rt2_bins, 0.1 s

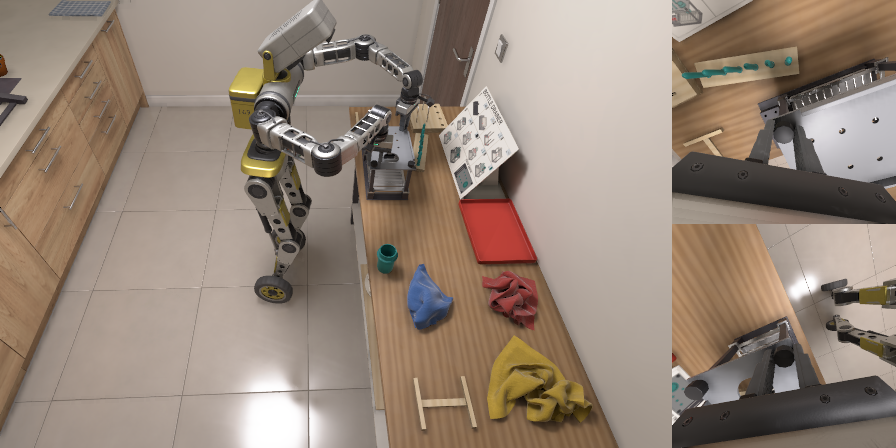R 429 -143 189, 0 0 -100, -100 2 0, 27. L 529 108 189, 0 0 -100, -42 -91 0, 27. Base. Camera 437 -1365 1238, -7 65 -76, 99 15 3

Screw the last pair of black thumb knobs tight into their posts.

0 128 128 128 128 128 126 159 128 128 128 128 128 126 158 128 128 128
